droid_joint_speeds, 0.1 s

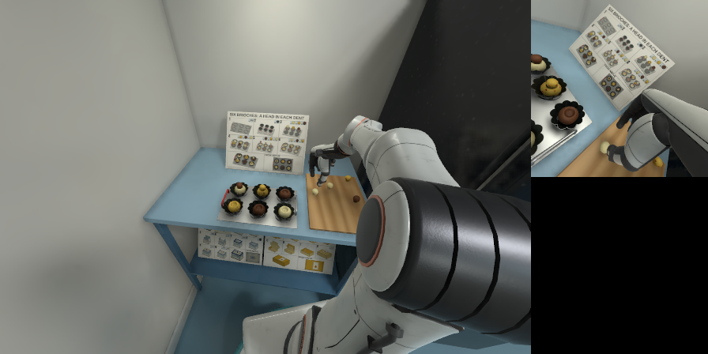R joints 29 -3 110 14 52 -61, 562 -173 964, 0 1 -100, 100 6 0, 24, tips 21 35 176, 22 98 178, 9 62 105, -14 57 93, -31 56 85. Torso joints 363. Base. Head -10 39. Camera 25 141 1441, 76 -14 -63, -17 -98 0

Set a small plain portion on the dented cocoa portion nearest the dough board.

[0.03, 0.00, -0.02, 0.00, 0.03, -0.03, 0.82, 0.000, 0.000, 0.000, 0.000, 0.000, 0.000, 0.000, 0.000, 0.000, 0.000, 0.000, 0.000, 0.000, 0.000, 0.000, 0.000, 0.000, 0.000, 0.00, 0.00, 0.00]
